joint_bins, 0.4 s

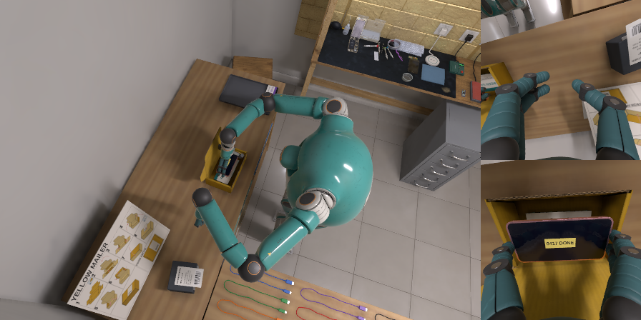R joints 79 22 -59 86 72 -99 -12, 447 27 106, 0 2 -100, 5 100 2, 126, tips 0 -80 142, 12 78 144, -12 78 145. L joints 59 80 -35 106 92 -102 -67, 422 363 212, 0 0 -100, 28 96 0, 34, tips 0 26 145, 12 -25 147, -12 -25 146. Torso joints 481. Base. Camera 199 719 1510, 12 -46 -88, -95 -32 4

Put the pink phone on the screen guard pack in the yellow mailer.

118 125 121 121 118 140 124 255 128 125 127 128 130 127 128 130 127 128 128 128 128 128 128 128 69 128 128 128 128 128 128 128 128 128 128 128 128 128
